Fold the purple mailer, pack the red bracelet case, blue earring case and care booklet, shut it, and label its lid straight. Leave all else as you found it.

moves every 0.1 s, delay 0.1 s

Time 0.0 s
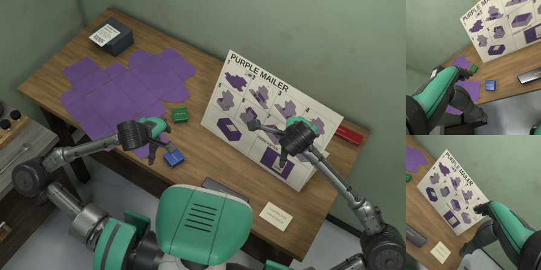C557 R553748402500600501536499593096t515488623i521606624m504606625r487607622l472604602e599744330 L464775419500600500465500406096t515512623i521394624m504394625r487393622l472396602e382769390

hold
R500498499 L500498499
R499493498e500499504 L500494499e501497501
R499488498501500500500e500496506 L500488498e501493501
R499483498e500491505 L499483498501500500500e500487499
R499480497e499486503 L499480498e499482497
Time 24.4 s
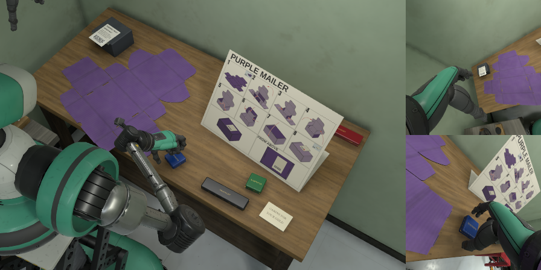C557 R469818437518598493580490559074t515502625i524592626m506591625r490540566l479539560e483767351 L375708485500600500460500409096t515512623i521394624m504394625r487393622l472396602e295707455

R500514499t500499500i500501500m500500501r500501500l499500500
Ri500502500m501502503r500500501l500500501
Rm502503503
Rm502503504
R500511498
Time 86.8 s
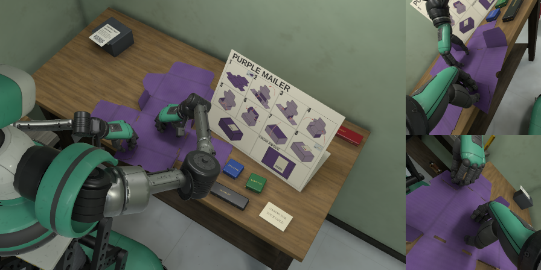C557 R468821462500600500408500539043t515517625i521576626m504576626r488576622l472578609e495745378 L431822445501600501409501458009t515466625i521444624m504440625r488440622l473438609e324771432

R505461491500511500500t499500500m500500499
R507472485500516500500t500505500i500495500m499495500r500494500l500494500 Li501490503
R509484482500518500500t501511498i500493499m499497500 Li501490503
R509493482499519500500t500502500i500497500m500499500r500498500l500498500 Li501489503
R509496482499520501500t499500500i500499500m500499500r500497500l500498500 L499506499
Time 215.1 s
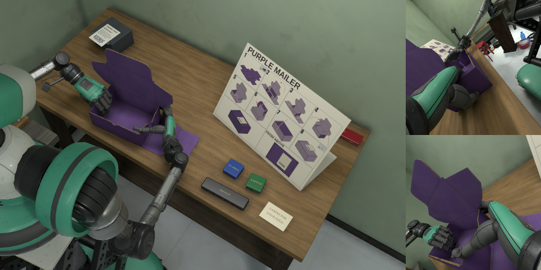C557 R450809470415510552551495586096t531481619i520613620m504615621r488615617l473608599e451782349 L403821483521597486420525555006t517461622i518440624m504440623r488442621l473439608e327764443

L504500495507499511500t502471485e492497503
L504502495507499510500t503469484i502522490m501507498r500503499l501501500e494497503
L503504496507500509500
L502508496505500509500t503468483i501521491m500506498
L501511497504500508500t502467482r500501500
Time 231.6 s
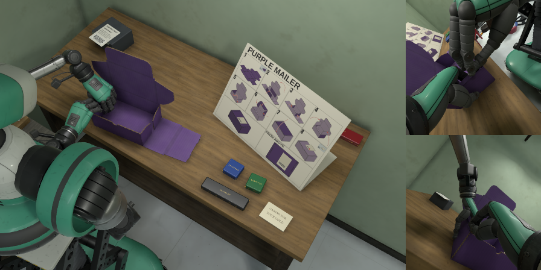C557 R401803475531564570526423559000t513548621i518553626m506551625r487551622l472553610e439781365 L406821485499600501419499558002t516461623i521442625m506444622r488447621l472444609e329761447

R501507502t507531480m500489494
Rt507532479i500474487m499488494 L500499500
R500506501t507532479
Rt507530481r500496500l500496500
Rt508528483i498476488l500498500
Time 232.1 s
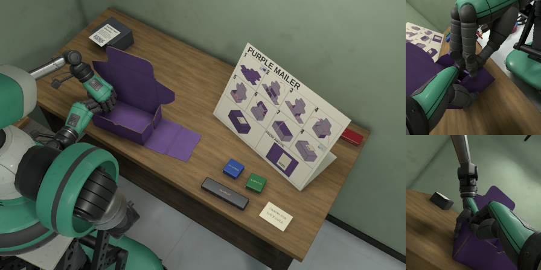C557 R401805475531564570526423559000t512551619i521551625m502551625r487551622l472553610e439781365 L406821485499600501419499558003t516461623i521442625m506444622r488447621l472444609e329761447

Rt508527483r500501500l501501500
Rt508528481
R501502500t506520489i498483492m503491496 Lt499471486i499520491m498511494r500504498
Rt506519489i498484492 L500500500t498479491i500516494m498510495r500502499
L501501500t498484494i501513495m499506497
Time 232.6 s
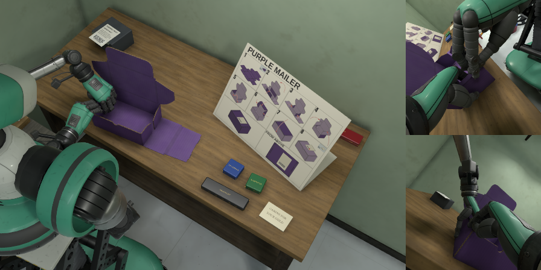C557 R401805476531564570526423559000t513555619i521549625m502550625r487551621l473553610e439781365 L406821485499600501419499558003t516461623i520442625m505444622r488447621l472444609e329761447

Rt506517490i498484492 Lt499487495i501511496m501503499r500501499
Rt506520488i498482491m503490495 Lt498489496i499508497m501501500
Rt507522486i498481490m503489494 Lt498490497i499507497m500501500
Rt507524484i497480489m502488493 Lt498491497i499508497m500501500r501500500
Rt506526481i496476487m500486492r500496500l500496500 Lt498492497
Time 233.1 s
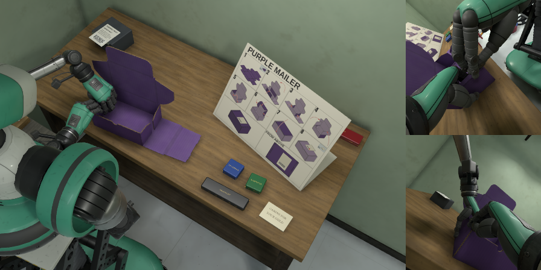C557 R401805475531564570526423559000t515556619i522549625m505551626r487551622l473553610e439781365 L406821485499600501419499558005t516463624i522442625m504444622r488447621l472444609e329761447

Rt504522485i496478489m499488493 Lm500501500r500499500
Rt503517489i496481491m499490494 Li499507498m500501500
Rt504517490 Lt499493498m500499500
Ri496481491m499490495 Li500506498
Rt504513493i497485493m501491496r500504500l500503500
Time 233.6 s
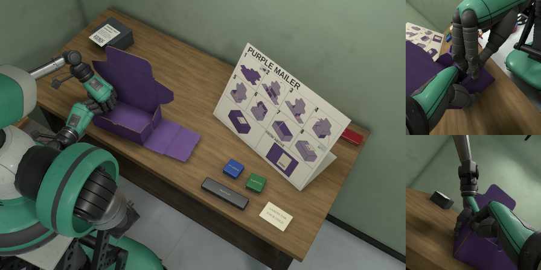C557 R401805475531564570526423559000t514556619i522549625m504551625r487547622l473549610e439781365 L406821485500600501419499558005t516463623i521442625m504443623r488446621l472444609e329761447

Rt504511494i497487494m501493496l500504500 Li500507498m500501500
Rt504510495 Lt498493498m500500501
Rt506520488i498479490m502489494r500497500l500497500 L500501500t499487495i499510496m500502500
Rt507516491i501481491m503490495 L500502500t501474488i498518492m500506498r500502499
Rt505511494i500484493m502491496 L500503500t504463479i498524488m501509496r500504498
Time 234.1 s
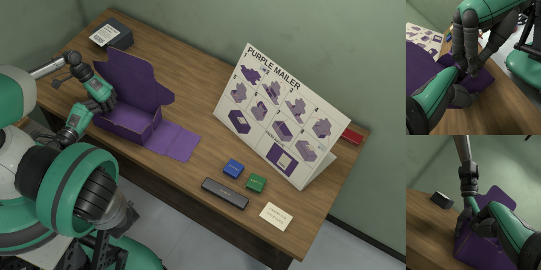C557 R401805475531564570526423559000t513556619i520550625m503552626r487550622l473552610e439781365 L406821485500600501419499558005t516462623i521442626m504443623r488445621l472444609e329761447

Rt503510495i498485494m500492496 L500503500i499524488
Li499525488l500501500
Rt504508496i500486494 Lt503464480m500509496r501503499
Rt505504499i502489496m502494497
Rt504498501i502492497m502495498
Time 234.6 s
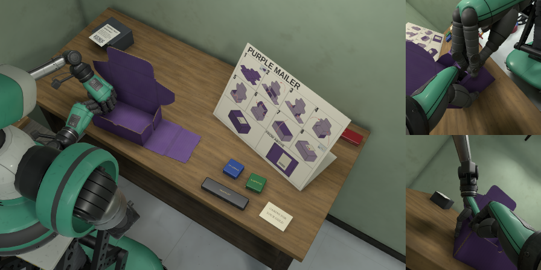C557 R401805475531564570526423559000t512555619i519550625m503551626r487547622l473549610e439781365 L406821486500600501419499558002t516461623i522442625m505444623r488446620l472445609e329761446

Rt503495502i500494498m501496498
Rt502491504i499499499m501499499r500504500l500504500
Rt502494504i498498499m501498499
Rt502495503i498497499 Lt502467483i498522490m500508496
Rt502493503i499497499 L500501499t501471486i498519491m500507497r500502499
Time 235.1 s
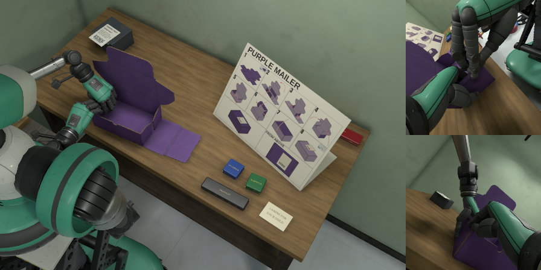C557 R401805475531564570526423559000t514554620i522551626m503551626r487551621l473552610e439781365 L406821486500600501419499558002t516461623i522442625m504444623r488446620l472445609e329761446

Rt502495502i499495498m501497498 L501499499t500481492i500513495m500504498r500501500
Rt502496502 L502499499500500501500t501495499i502504499m500501500
Rt502495502i499496498 L502500497501500501500t501500500i500499500m500499500r500499500l500499500
L502500497t500500499i500498500m500498500r500498500l500498500
L502500497t500498499i500499500m501500500r500499500l500499500
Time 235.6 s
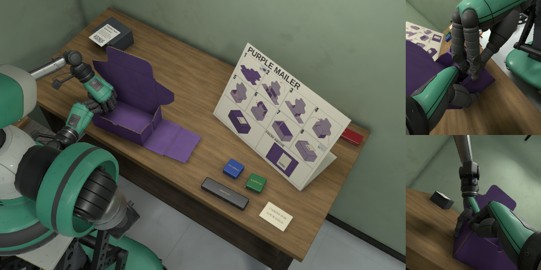C557 R401805475531564570526423559000t514554619i522550626m503551626r487551622l473553610e439781365 L406821485499600502419498558007t516464624i522441626m504443624r488446621l472444609e329761446

Rt502498501i498494497m501497498 L503500497500500501500t500498499m501499500r500499500l500499500
Rt502500501m501496498 L503500497t501502499i500496500m500495500r500495500l500495500
Rt503502500i498493497 L503500497501500501500t501506500i500492500m500490501r500490500l500491500
Rt503501500 L502500498t501506499i500492499r500491501
Rt502499501i499494497 L501500499t500504500i499496500m500497501r500494501l501493500
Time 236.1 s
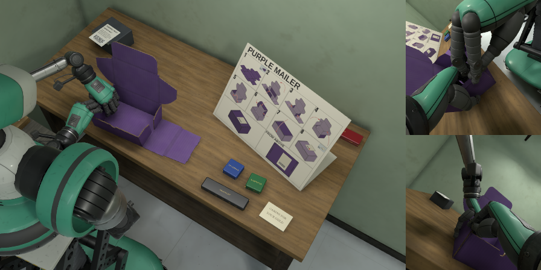C557 R401805475531564570526423559000t514554620i522550626m503551626r487551622l473553610e439781365 L407821484497600503419496558022t515472624i522434626m505435624r488438621l472437609e329761446

Li499500500
Lt499500501m499500501
Lt500492499i500503499m499500500r500503500l500503500
Rt502500500 Lt501484496i500507498m500503499
Rt502501500i498493497 Lt500500501i500501500m501500500r500499500l500499500
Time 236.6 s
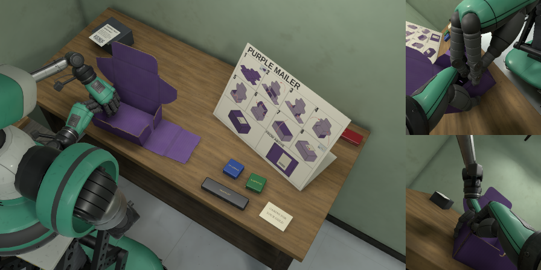C557 R401805475531564570526423558000t514554620i522550626m503551626r487551622l473553610e439781365 L407821484497600503419496558023t515472624i521433625m504434625r488435622l473433609e329761446

Lt500502501m500499501
L501499500t500504501m500498501
Rt503502500 L501499500
Rt503502499 L500499500
Rt503503499i498492497 L500499500t500499500
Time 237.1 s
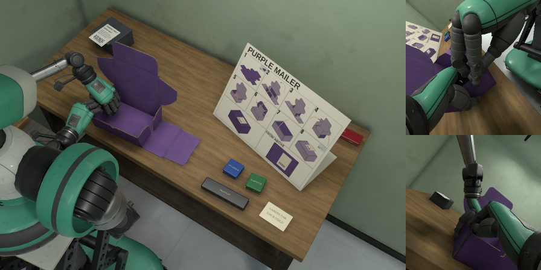C557 R401805475531564570526423558000t514554620i522550626m503551626r487551622l473553610e439781365 L408821483497600503419496558025t515473625i521433625m504433626r488434622l473432609e329761446

Lt500499500
Ri498491496m501495497
Rt503507497i498490495m501494497
Rt504508496i498489495 L501499504499501500500
Rt504509495i498488494m501493496 L502498508499503499500t500498500i500502501m500502500r500501500l500501500
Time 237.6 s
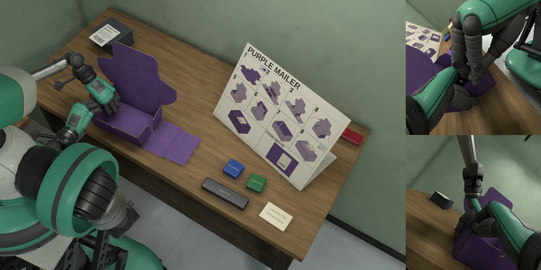C557 R401805475531564570526423558000t513555620i521550625m503551626r487551622l473553610e439781365 L408821483497600503419496558025t515473625i521433625m504433626r488434622l473432609e329761446

Rt504511494i498487494 L502498508t501493498i500503499m500502499r500505500l500505500
Rt505514493i498485493m502492496 L501500505499501499500t501484495i500508497m500505498
Rt507525484i498477488m502488494r500496500l500496500 L500500503t502473490i499514495m500507497l500504500
Rt506521487i497480490m502489494 L499499502t504463482i499520493m500510496
Rt504513493i496489494m502492496r500501500l500501499 L499499502t505468483i499520492m500510496
